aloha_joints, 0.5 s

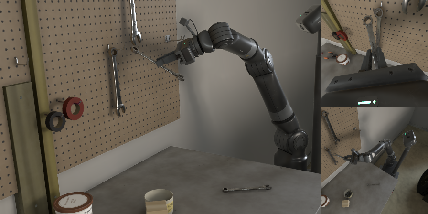R joints -45 24 47 58 98 -79 55, 422 574 452, 91 20 -36, 29 -93 22, 17. Camera -158 1784 619, 42 -87 -24, -90 -43 -5
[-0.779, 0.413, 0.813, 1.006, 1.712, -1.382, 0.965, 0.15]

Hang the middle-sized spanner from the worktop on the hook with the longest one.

[-0.806, 0.447, 0.780, 0.908, 1.629, -1.367, 0.918, 0.00]
